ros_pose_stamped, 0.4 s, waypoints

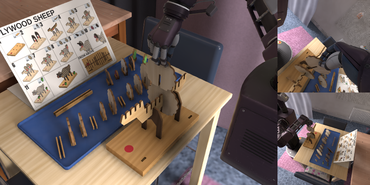R 349 -22 291, 3 -5 -100, -6 100 -5, 2, tips 13 32 104, 18 47 103, 3 47 102, -8 34 55, -18 33 50. Base. Camera -8 492 712, 50 -57 -65, -75 -66 0
pose: {position: {x: 0.3488, y: -0.0217, z: 0.2905}, orientation: {x: -0.032, y: 0.999, z: -0.026, w: 0.016}}
gripper: {position: 0.0018}
thumb: {thumb_x: 0.0131, thumb_y: 0.0324, thumb_z: 0.1038}
index: {index_x: 0.0182, index_y: 0.0471, index_z: 0.1034}
middle: {middle_x: 0.0030, middle_y: 0.0465, middle_z: 0.1017}
ring: {ring_x: -0.0083, ring_y: 0.0338, ring_z: 0.0555}
little: {little_x: -0.0181, little_y: 0.0327, little_z: 0.0500}
base: {forward: 0.0000, left: 0.0000, turn_left: 0.000}

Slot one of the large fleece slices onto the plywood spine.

pose: {position: {x: 0.3486, y: -0.0218, z: 0.2339}, orientation: {x: -0.032, y: 0.999, z: -0.026, w: 0.016}}
gripper: {position: 0.0000}
thumb: {thumb_x: 0.0137, thumb_y: 0.0411, thumb_z: 0.1007}
index: {index_x: 0.0180, index_y: 0.0427, index_z: 0.1015}
middle: {middle_x: 0.0035, middle_y: 0.0435, middle_z: 0.0997}
ring: {ring_x: -0.0083, ring_y: 0.0341, ring_z: 0.0557}
little: {little_x: -0.0180, little_y: 0.0329, little_z: 0.0502}
